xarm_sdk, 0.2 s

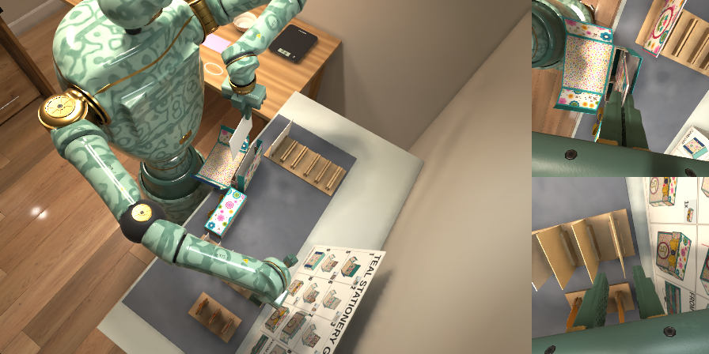R 638 -269 960, -3 1 -100, 100 0 -3, 28. L 329 95 1104, 6 5 -100, 98 18 7, 1. Base. Camera 667 -402 1875, -20 41 -89, 83 55 7
right.set_servo_cartesian([638.0, -269.3, 960.1, -178.2, -0.3, 90.2])
right.set_gripper_position(217)
left.set_servo_cartesian([329.3, 94.7, 1104.2, 176.0, -2.4, 100.4])
left.set_gripper_position(9)
base.move(0.0, 0.0, 0.0)

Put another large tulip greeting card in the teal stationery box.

right.set_servo_cartesian([638.1, -268.8, 960.1, -178.2, -0.3, 90.2])
left.set_servo_cartesian([323.9, 87.8, 1103.8, 176.4, -2.0, 100.2])
left.set_gripper_position(0)
base.move(-0.1, -0.1, 0.0)
